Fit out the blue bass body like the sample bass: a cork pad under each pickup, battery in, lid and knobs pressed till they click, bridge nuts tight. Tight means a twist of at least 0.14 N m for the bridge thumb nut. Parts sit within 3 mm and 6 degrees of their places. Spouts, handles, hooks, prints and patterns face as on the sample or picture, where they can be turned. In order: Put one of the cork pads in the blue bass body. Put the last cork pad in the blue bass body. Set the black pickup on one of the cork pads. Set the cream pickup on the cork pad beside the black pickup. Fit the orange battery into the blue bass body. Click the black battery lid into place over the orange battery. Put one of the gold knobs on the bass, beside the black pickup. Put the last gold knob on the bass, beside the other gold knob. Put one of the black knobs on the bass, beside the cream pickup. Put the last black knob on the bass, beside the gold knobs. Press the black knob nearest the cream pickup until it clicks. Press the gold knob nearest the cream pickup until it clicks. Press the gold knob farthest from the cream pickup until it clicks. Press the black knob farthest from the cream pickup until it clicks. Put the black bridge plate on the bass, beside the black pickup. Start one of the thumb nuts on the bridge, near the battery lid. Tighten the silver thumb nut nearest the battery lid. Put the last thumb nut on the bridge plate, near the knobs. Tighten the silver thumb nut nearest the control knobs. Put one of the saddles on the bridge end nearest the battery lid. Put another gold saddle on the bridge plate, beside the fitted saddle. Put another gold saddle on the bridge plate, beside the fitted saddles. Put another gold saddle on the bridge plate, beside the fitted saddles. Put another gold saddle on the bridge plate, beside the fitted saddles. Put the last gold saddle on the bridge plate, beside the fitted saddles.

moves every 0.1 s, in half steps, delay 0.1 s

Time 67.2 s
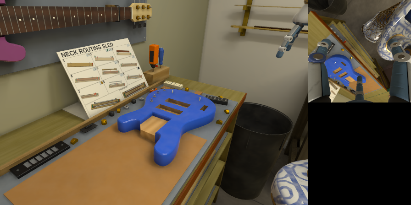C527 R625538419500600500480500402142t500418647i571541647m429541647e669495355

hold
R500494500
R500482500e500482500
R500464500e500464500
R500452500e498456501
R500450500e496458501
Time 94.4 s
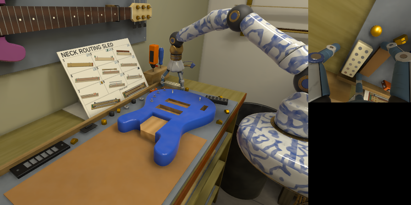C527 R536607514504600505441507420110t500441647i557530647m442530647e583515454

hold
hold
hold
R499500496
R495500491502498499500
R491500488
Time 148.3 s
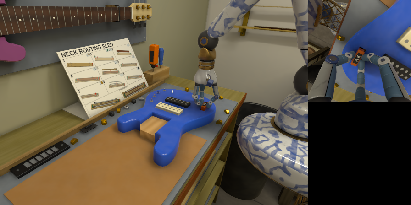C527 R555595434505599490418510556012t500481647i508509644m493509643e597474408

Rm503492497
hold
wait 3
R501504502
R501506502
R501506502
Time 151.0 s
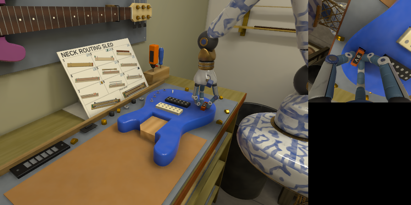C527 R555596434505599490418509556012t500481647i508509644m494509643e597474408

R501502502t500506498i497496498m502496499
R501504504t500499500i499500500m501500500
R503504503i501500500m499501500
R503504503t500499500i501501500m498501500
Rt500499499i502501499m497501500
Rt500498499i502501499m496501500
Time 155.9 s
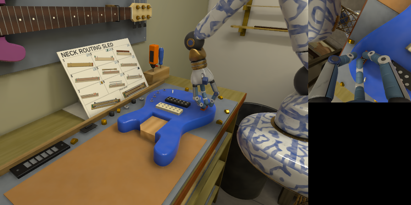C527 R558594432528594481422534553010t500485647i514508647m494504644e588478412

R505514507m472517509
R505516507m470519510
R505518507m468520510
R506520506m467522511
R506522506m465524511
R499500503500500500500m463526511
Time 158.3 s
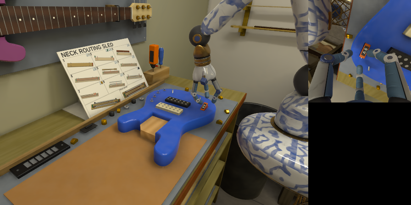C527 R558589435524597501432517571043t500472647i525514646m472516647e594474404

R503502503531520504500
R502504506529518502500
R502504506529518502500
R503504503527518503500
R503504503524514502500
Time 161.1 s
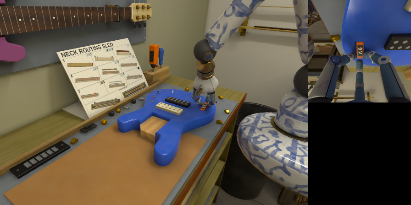C527 R558594437524591534456479587015t500485648i515510648m489507647e591474396

R499500498498500501500t500509495m509495494
R500500500494500502500m506497496
R501498502489500506500i489490493m504498498
R501496504485500512500
R504496505481500513500
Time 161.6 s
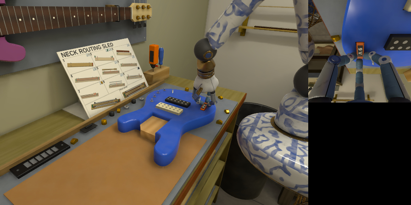C527 R558594437522593530456482588010t500486646i514510646m494503643e592474397

R506496504479500514500t500506497i493491495m500501501
R505496507478500516500
R505496507476500517500m500502501
R505496507478500514500i493490495
R504498505481502513500
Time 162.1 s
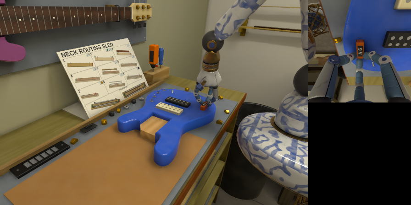C527 R559594437508599511458493590010t500485646i514509646m494503643e600472401

R501498504484500510500
R501498504491500505500
hold
hold
hold
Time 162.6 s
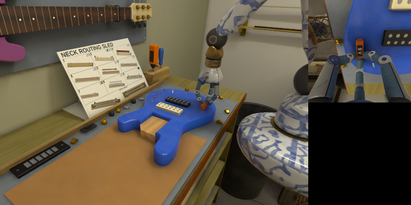C527 R559593438500600500458500591010t500485646i515509647m493504644e602471404

R500502500
R500504500
R500506500
R500506500t500508496i492490494
R500506500
R502506499m499502501
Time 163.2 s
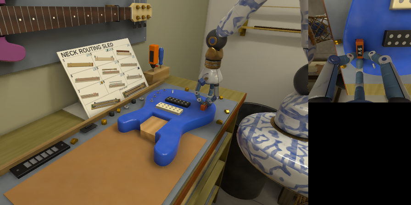C527 R559594438501600500458500591011t500485646i515509647m493504644e601472404

R500506500
hold
R500500500
hold
Ri491489494m501500500
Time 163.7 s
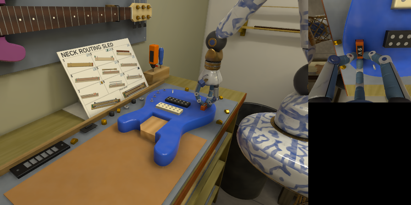C527 R559596438501600500458500591011t500485646i515509646m493505644e601472405

Rt500504498i495494497
Rt500501500i499500500m500499500
R501500502t500499500i501501500m499501500
Rt500498500i502501500m498501500
R501500502t500498499m497502500
R501498502t500497499i502501499m497502500
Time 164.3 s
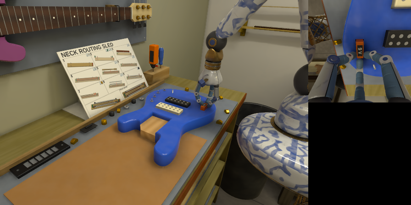C527 R559596438501600500458500591014t500483646i516511647m492505644e601472405

R500496500t500494500i505502500m491505501
R500492500m491505502
R500488500i502501501m491504502
R499484498
R499484498m497501501
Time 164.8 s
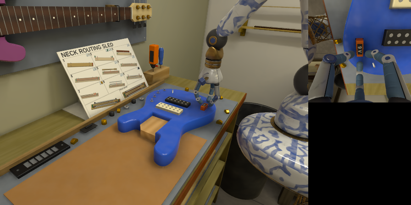C527 R559594439500600500458500591028t500477646i521512647m483510646e602472404

R499486498
R499488498
Rm499501500
hold
hold
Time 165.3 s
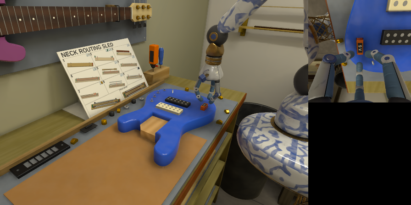C527 R559591438500600500459500591030t500477646i520512647m480511646e604471403

R499498498495490498500t500504500i495496499m504498500
R498496494491482493500
R495496493488476490500t500504500
R495496491484470486500t500504500i496498500m504498500
R495496491483468487500t500501500i499500500m501499500
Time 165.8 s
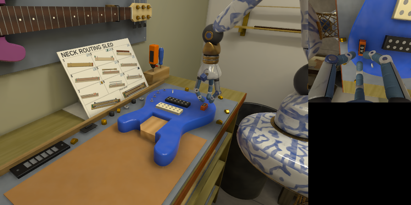C527 R559590437507600493446509584021t500481646i515509646m483510646e602472404

R495498491483470487500t500504499i495497498m506497498
R494500489484470486500t500501500i499500500m501500500
R494502489484468486500t500503499i496498498m505497498
R495502491485472488500t500500501i501501501m500500501
R495502493488478490500t500501499i498499499m502498499
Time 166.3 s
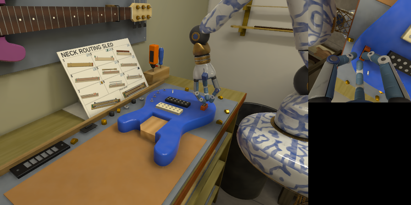C527 R558590434523596482427529561013t500484646i512507645m488507646e594475410

R499502496494488494500t500505498i494496497m506496497
Rt500500501i501501501m499500501
hold
Rt500497502
hold
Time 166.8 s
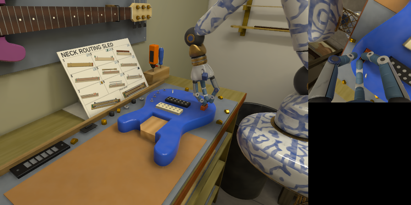C527 R558590433528594480423534554012t500485647i512507646m488507646e590477412

R500504500m499501500
R500508500
R500508500
R502508499
R502510499
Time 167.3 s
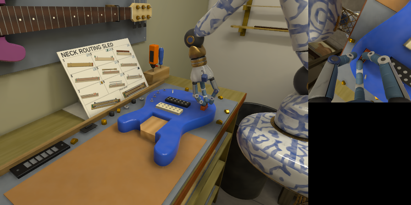C527 R557591433528594480423534554015t500484647i513508646m487508646e590478412

R500510500
R500510500i501500500
R500508500
R500508500
R500510500
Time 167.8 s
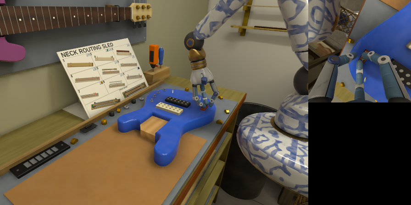C527 R558594433528594480423534554015t500484647i513507646m487508646e588479413

R500510500
R500510500
R500510500i500501501
R500508500
R500506500
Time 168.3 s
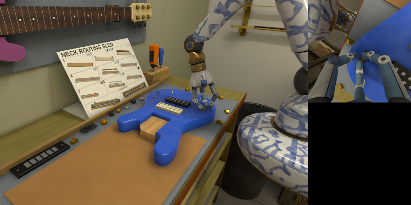C527 R557597433528594480423534554014t500484647i513507646m487507646e587480414

hold
Rm499502502
R502502499m499503502
hold
R502506499497500497500m498504502
R500508500496500495500
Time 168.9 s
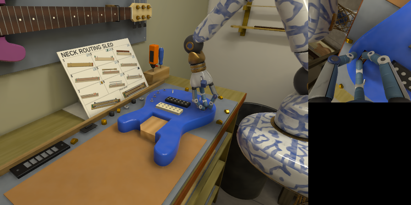C527 R557597433528594481423534555014t500484647i513508647m488506646e587480414

R499510498496500495500i501501500m497504503
R501510497496500495500
Rm497506504
Rm496507504
Rm496508505
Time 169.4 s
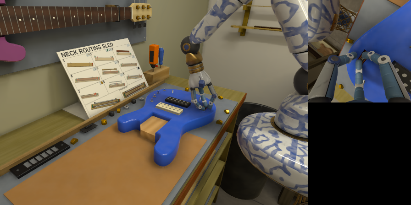C527 R557597433532592478425538553013t500484647i514507646m488505645e584481415

Rm495508505
Rt500497500i502503501m492511505
R502504495t500492500i508506500m486515504
R502496495t500490500i512508500m481518504
R500486500i513508500m484513501
R499482503i512507501m486510501
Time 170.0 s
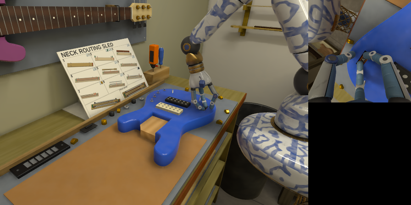C527 R558597433532592478425539553027t500478647i516511646m482512648e585481415

R499482503i509504501
R500482500i500499500m494504500
R500476500i496497500m500499499
R500468500m507493499
R500468500i497498500m508492499
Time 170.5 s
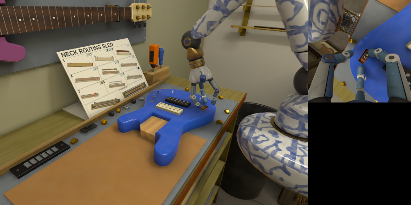C527 R558592433531592478425538553048t500474647i527516646m469522648e588479413

R500472500
R500484500i499499500
hold
hold
hold
B500502500
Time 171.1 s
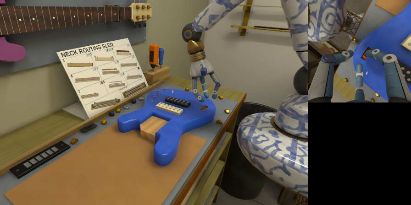C527 R557586433531592478425538553037t500474647i523513646m476514647e590477412

B500509500
B501519501
B501529502
B501537502
B501543501
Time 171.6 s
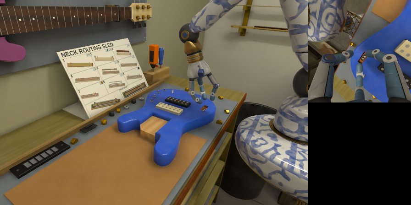C527 R553586427531592478425539553037t500474647i523513646m476514647e586477406

B501547501
B501549502
B502549502
B502545502
B501540502
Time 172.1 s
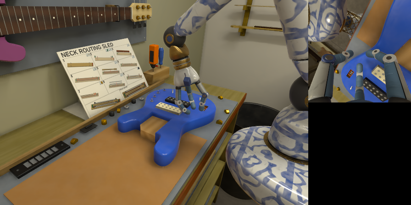C527 R537586406532592478424539553037t500474647i523513646m476514647e570477385

B501532501
B501524501
B500515501
hold
hold
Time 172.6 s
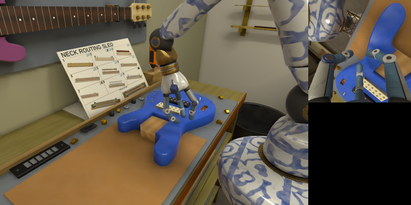C527 R527586393532592478424539552037t500474647i523513646m477514647e560477372

hold
hold
hold
hold
R488500502t500499499i501500500
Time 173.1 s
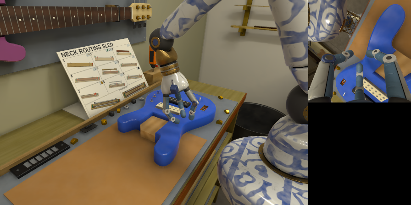C527 R527586393532592478424539552037t500474647i523513646m477514647e560477372

R472500504501500502500t500494499i505503500m495503499
R451500507503500503500t500488500i510506500m490505499
R436500510505502507500t500484500i514508500m486508499
R414500514506502511500t500483500i515509500m485509500
R395500516509502512500
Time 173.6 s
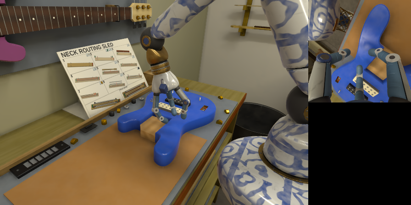C527 R517586395529593480423536553056t500463647i531518647m469518646e556480374

R383500519511502513500t500494500
R379500518512502515500
R379500518510502516500
R377502519511502517500
R377504519511504517500
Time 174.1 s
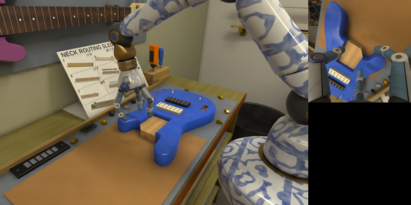C527 R486586400519597488421522557080t500452646i541524646m459524646e541491376

R380508520510504516500
R385518518510502516500
R395530516509502514500
R419540512508500510500
R446548509505500509500
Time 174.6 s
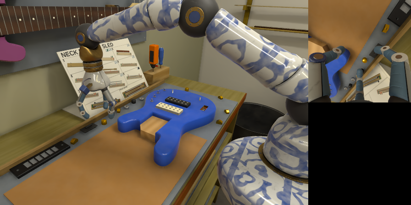C527 R455589405506600496421508561080t500452646i541524646m458524646e525512378

R472542506
R488532502
R496522501
R500516500
R500512500
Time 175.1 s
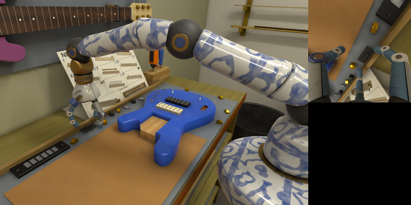C527 R447599406503600498421504561080t500452646i541524646m458524646e520523379

R500508500
hold
hold
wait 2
R500502500
R503504501
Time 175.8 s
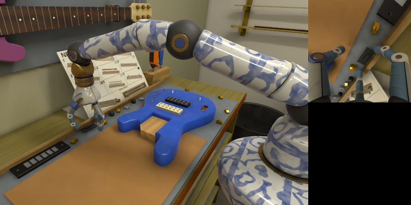C527 R447601406503600498421503561080t500452646i541524646m458524646e519523379

R503506501
R503506501
R503508501
R503510501
R502510499
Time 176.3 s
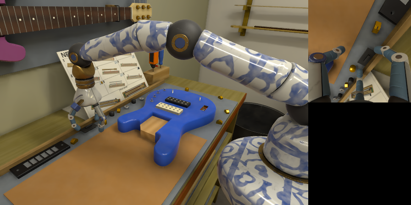C527 R447603407503600498421503561080t500452646i541524646m458524646e520523379

R500508500
R500508500
R500508500
R500508500
hold
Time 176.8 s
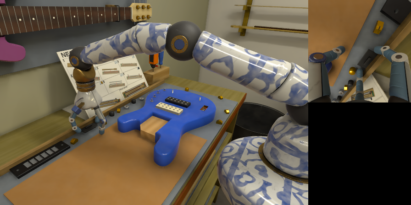C527 R447606407503600498421504561080t500452646i541524646m458524646e519524379

R500502500
R500502500
R500504500
R500504500
hold
